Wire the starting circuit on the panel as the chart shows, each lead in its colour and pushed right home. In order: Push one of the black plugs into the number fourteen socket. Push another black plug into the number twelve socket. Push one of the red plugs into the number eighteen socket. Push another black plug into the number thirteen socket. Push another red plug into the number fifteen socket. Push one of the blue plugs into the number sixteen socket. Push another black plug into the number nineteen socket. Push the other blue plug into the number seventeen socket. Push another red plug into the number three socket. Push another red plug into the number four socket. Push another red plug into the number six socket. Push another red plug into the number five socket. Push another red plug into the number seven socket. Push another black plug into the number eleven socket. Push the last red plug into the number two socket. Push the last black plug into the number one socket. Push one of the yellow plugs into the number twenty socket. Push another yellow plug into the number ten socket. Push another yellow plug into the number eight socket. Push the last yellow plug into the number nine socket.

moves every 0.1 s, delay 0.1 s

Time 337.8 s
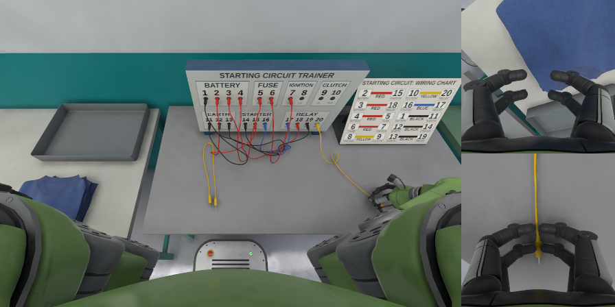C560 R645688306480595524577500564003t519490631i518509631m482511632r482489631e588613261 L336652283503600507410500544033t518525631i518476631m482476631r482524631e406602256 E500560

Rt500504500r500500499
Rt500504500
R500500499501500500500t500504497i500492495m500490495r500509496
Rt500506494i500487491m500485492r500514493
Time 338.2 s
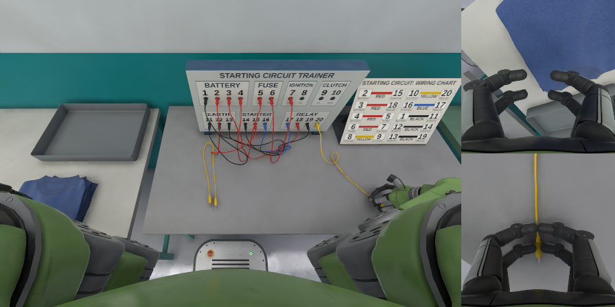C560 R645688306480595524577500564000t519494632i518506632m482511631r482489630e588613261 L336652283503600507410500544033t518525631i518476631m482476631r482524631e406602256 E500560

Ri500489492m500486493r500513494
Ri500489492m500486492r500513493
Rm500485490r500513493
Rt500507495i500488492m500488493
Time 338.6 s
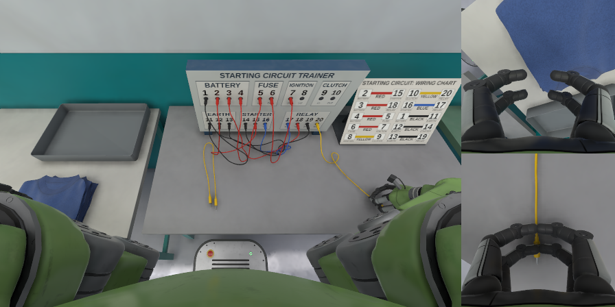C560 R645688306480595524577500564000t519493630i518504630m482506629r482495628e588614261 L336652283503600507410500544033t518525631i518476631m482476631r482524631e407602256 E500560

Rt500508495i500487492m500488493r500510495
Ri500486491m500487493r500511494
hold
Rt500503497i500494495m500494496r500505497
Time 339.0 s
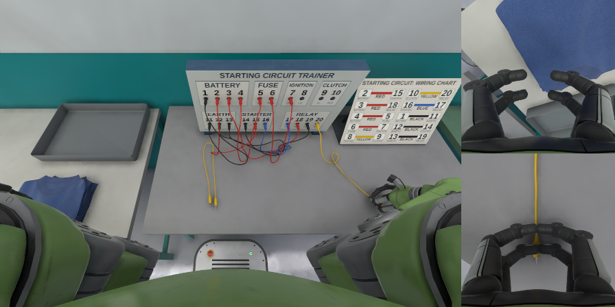C560 R645688306480595524577500564000t519493630i518504630m482506629r482495628e588614261 L336652283503600507410500544033t518525631i518476631m482476631r482524631e407602256 E500560

Rt500494500i500506499m500506500r500494501
Rt500488501i500514500m500513501r500487502
Rt500489503r500487503
Rt500493501i500510502r500488504
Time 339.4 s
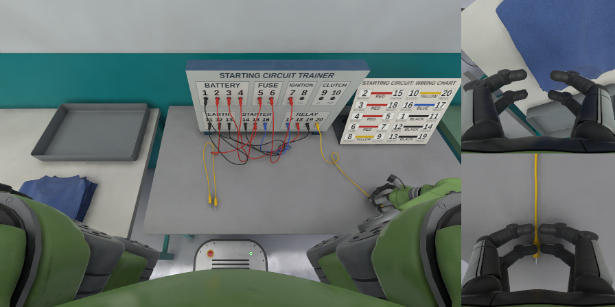C560 R645688306480595524577500564011t519485630i518512629m482513630r482489628e588614261 L336652283503600507410500544033t518525631i518476631m482476631r482524631e406602256 E500560

Rr500490503
Rr500493502
R501499500i500501500r500499500
Rr500502500
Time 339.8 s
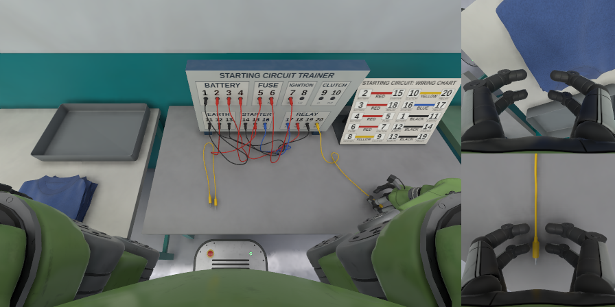C560 R645688306480595524577500564022t519481631i518518631m482519630r482478631e588614261 L336652283503600507410500544033t518525631i518476631m482476631r482524631e406602256 E500560

hold
hold
R500498499
R500491499
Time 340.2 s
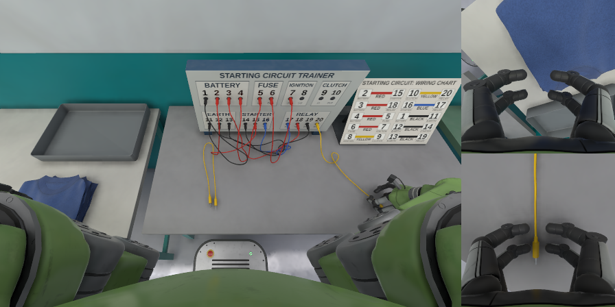C560 R645688306480595524577500564022t519481631i518519631m482519630r482480631e588614261 L336652283503600507410500544033t518525631i518476631m482476631r482524631e406602256 E500560

R500483499t500497500i500504500m500504501r500497500
R500477499t500495500i500506500m500506501r500495500
R500476499i500505500m500505500
R500482499
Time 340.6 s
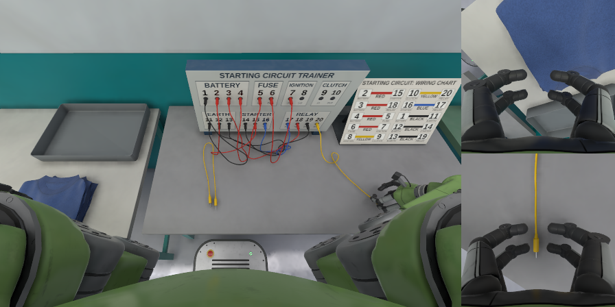C560 R645681306481595524577499564030t519477631i518523631m482522631r482477631e587612260 L336652283503600507410500544033t518525631i518476631m482476631r482524631e406602256 E500560

R500489499
R500495499
hold
R501499500
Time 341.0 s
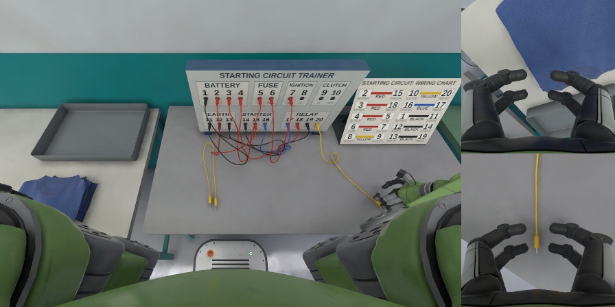C560 R645677306480595524577500564033t519476631i518524631m482524630r482475631e587610260 L336652283503600507410500544033t518525631i518476631m482476631r482524631e406602256 E500560

hold
R500499499
hold
R500502499498500499500t500505500i500496500m500497500r500504499
R499511499491501493500t500506500i500495500m500495500r500506499
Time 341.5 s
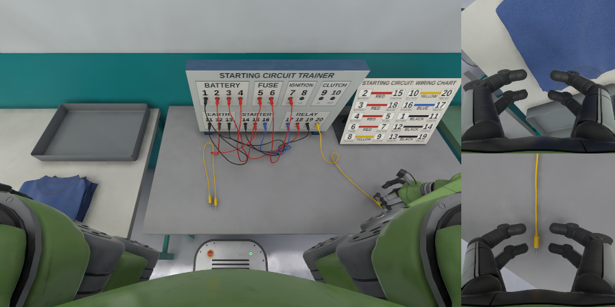C560 R645677306480595524577500564033t519476631i518524631m482524630r482475631e587609260 L336652283503600507410500544033t518525631i518476631m482476631r482524631e406602256 E500560

R497520499483502487500i500495500
R496525499479502484500t500501499i500497499m500497499r500503499
R497524499480502484500t500506496i500489494m500489495r500511495
R498521499487501489500t500498500i500498500m500499500r500501500
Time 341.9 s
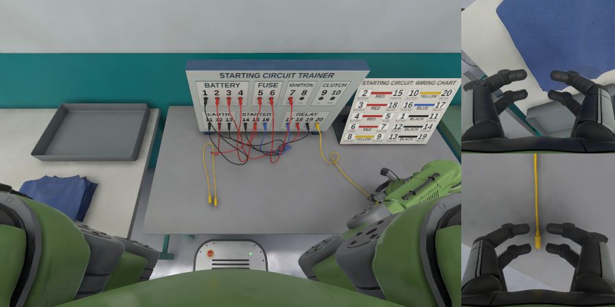C560 R644685305497600502578501562022t519481630i518519630m482519630r482481630e582613263 L336652283503600507410500544033t518525631i518476631m482476631r482524631e406602256 E500560

R500518499t500503499i500493498m500493498r500507498
R501513499t500499502i500501503m500501503r500499503
R501509499t500503501i500497502m500497502r500503502
R500505499t500504501i500497502m500497502r500503502
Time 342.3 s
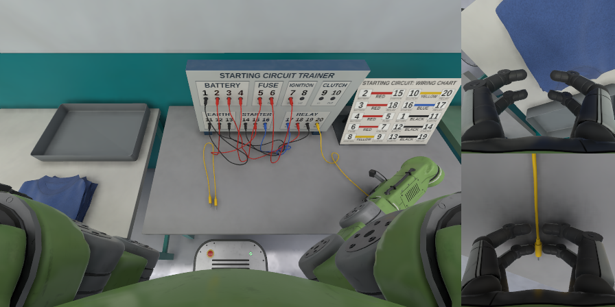C560 R644692305504600494579501562014t519484629i518513629m482514629r482486629e579616265 L336652283503600507410500544033t518525631i518476631m482476631r482524631e406602256 E500560

Rt500504501m500496500
Rt500504501i500496501m500495500r500505500
Rt500504501i500496501m500500499r500500499
Ri500496501
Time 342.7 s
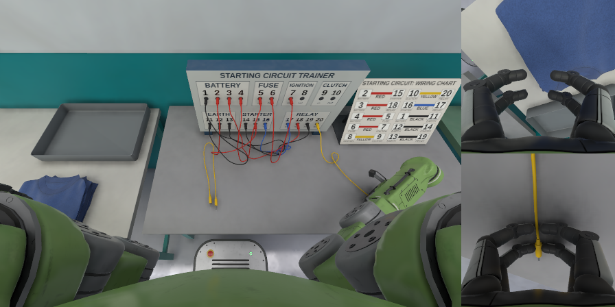C560 R645692305504600495579500562005t519488630i518510630m482512631r482488631e580616266 L336652283503600507410500544033t518525631i518476631m482476631r482524631e407602256 E500560

Rt500503501i500496501
Rt500503501i500496501
Ri500496500
Rt500504500i500495500
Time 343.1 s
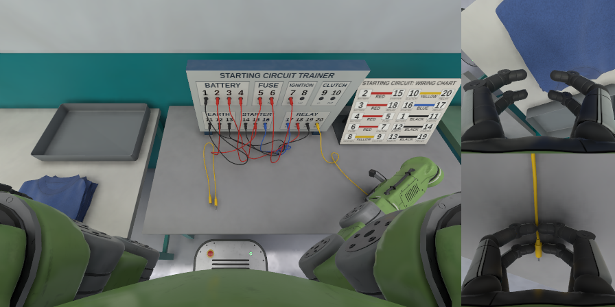C560 R645692305504600495579500562000t519491631i518507631m482513630r482487630e580616266 L336652283503600507410500544033t518525631i518476631m482476631r482524631e407602256 E500560

Rt500500499i500499500
Rt500507495i500488492m500488494r500512494
Rt500514490i500478484m500479486r500522486
Rt500518486i500473478m500474480r500526480
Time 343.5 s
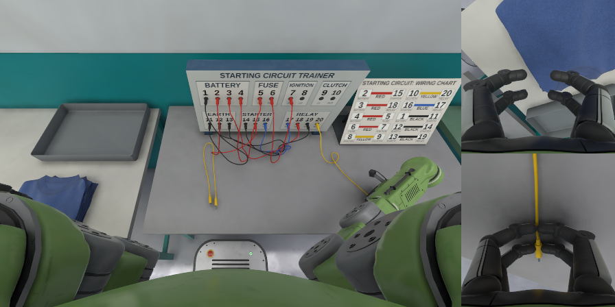C560 R645692305504600495579500562000t519492630i518506630m482511629r482489630e580616266 L336652283503600507410500544033t518525631i518476631m482476631r482524631e407602256 E500560

Rm500475481r500525481
Ri500474479
hold
Rt499518487
R499501499
R499491499
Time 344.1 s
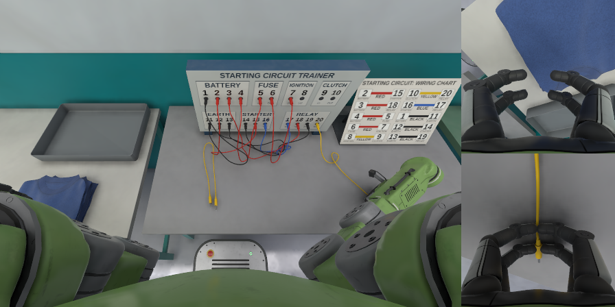C560 R645692305504600495579500562000t518492630i518506630m482510629r482490629e580616266 L336652283503600507410500544033t518525631i518476631m482476631r482524631e407602256 E500560

R500478499500498500500t500517487
R500461500500490500500
R495452502500481500500i500473479e494491498
R487449510500472500500
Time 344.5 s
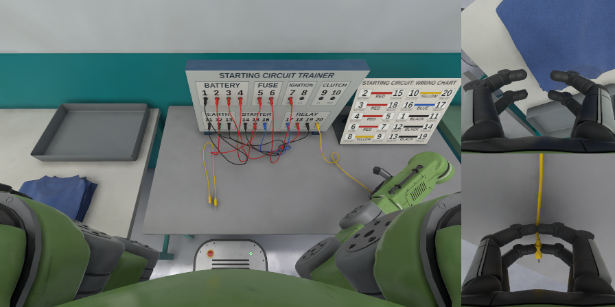C560 R644681305505600495573500568000t518493630i518506630m482510629r482490629e578614264 L336652283503600507410500544033t518525631i518476631m482476631r482524631e406602255 E500560

R479453517499466500500t500518486
R474459523499463500500i500473478m500475482
R472466525499462501500
R472470525499462501500r500526482
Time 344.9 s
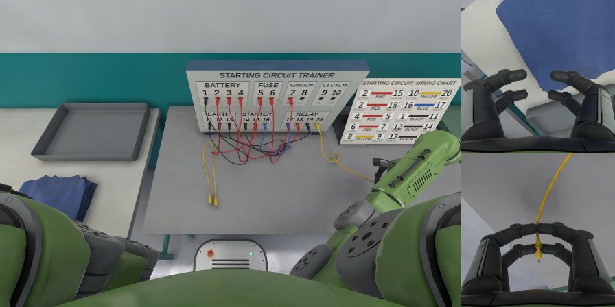C560 R636663313508600498534499594000t518492630i518505630m482510629r482490629e573611265 L336652283503600507410500544033t518525631i518476631m482476631r482524631e407602256 E500560

R473471524500462501500r500526481
R473472523500462501500
R473472522500462501500m500474481
R474472522500462501500
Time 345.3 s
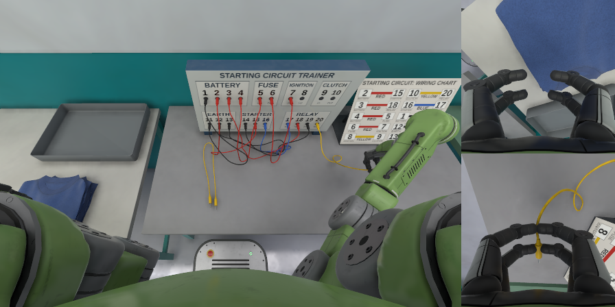C560 R624651322509600501482500598000t518492630i518505630m482510629r482490629e569608266 L336652283503600507410500544033t518525631i518476631m482476631r482524631e407602256 E500560

R474472523500462501500
R474472523500462500500
R473472523500462500500e497490511
R473471524501462501500e498489513
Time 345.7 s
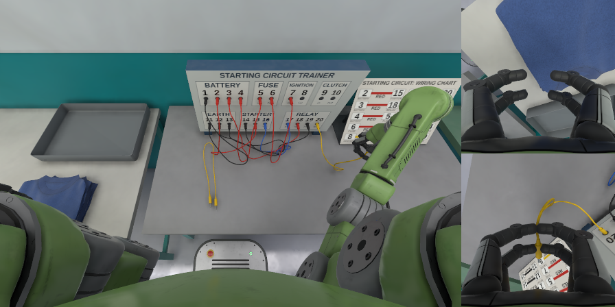C560 R613640332507600505434501575000t518492630i518505630m482510629r482490629e566604269 L336652283503600507410500544033t518525631i518476631m482476631r482524631e407602255 E500560

R473471526501463501500e499487517
R472472531500463501500
R472478536500464500500
R478492544501466500500e502489531
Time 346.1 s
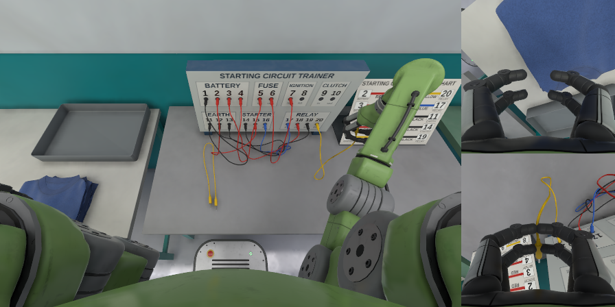C560 R601629344503600508405500531000t518492631i518505630m482510629r482490629e566599276 L336652283503600507410500544033t518525631i518476631m482476631r482524631e407602256 E500560

R486506549501472501500e505492534
R494515546501484501500
R499515538501494500500
R502510526
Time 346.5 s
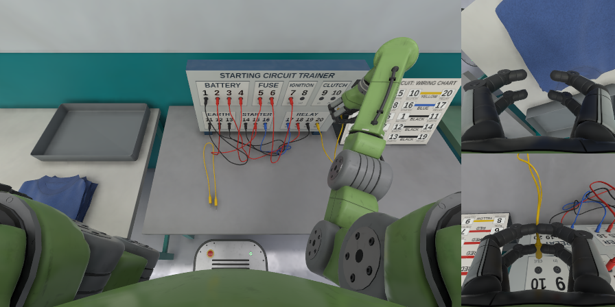C560 R595631363499600508400499498000t518493631i518505630m482510629r482490629e567594289 L336652283503600506410500544033t518525631i518476631m482476631r482524631e407602255 E500560

R502503517
R501500507
hold
hold
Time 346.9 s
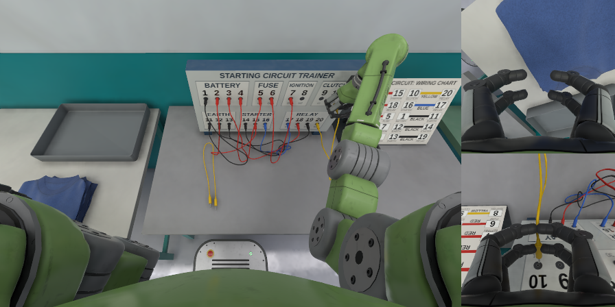C560 R595632369500600509400500498000t518493631i518505630m482510629r482490629e568594296 L336652283503600507410500544033t518525631i518476631m482476631r482524631e407602255 E500560

hold
hold
hold
R501500499
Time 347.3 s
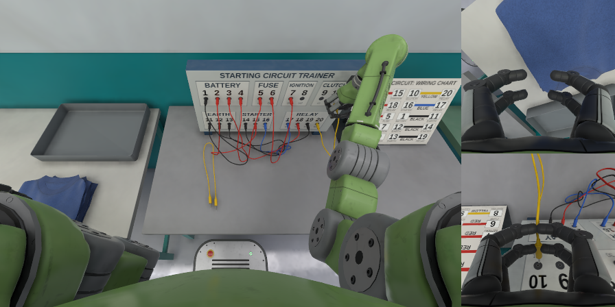C560 R595633369500600509400500498000t518493631i518505630m482510629r482490629e568594295 L336652283503600507410500544033t518525631i518476631m482476631r482524631e407602255 E500560

hold
hold
hold
R501500500
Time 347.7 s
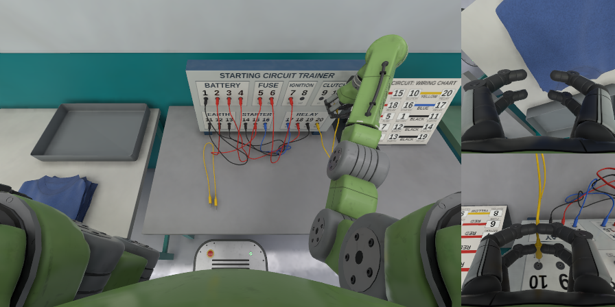C560 R596633369500600509400500498000t518493631i518505630m482510629r482490629e568594295 L336652283503600507410500544033t518525631i518476631m482476631r482524631e407602255 E500560

R502501503
R502502506
R502502507
R501500507
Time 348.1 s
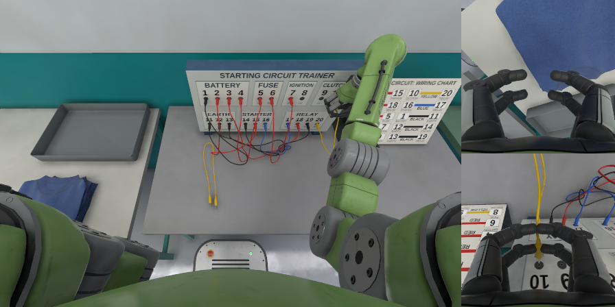C560 R596633371500600509400500499000t518493631i518505630m482510629r482490629e569594297 L336652283503600507410500544033t518525631i518476631m482476631r482524631e407602255 E500560

R501499507
R500498508
R500498505t500519485
hold
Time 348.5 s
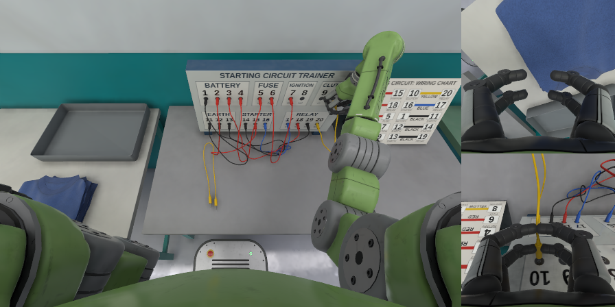C560 R596633374500600509400500498000t518493631i518505630m482510629r482490629e569592300 L336652283503600507410500544033t518525631i518476631m482476631r482524631e407602255 E500560

hold
hold
hold
R500497504
R500496507
